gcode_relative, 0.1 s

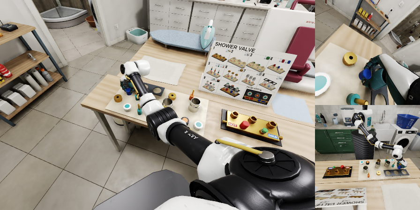R 679 -182 39, 0 -1 -100, 88 48 0, 24, tips 15 28 124, 23 67 125, 6 67 125, -10 40 59, -21 40 54. Base. Camera 82 -41 630, 54 -32 -78, -48 -88 2

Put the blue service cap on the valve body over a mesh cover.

G91 G1 X0.4 Y0.2 Z5.5 A0.0 B0.0 C0.0 S9.5
